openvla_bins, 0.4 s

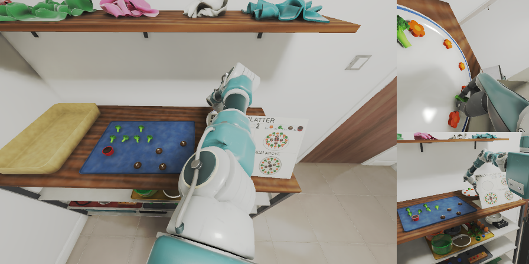R 193 -13 843, -1 91 42, 100 2 -2, 0, tips 16 37 124, 16 58 126, 6 44 65, -10 43 58, -21 41 53. Base. Head -76 48. Camera 642, 0 -67 -75

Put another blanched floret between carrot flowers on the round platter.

128 126 127 128 128 128 13 128 124 128 127 132 128 128 128 128 128 128 128 128 128 128 128 128 128 128 128
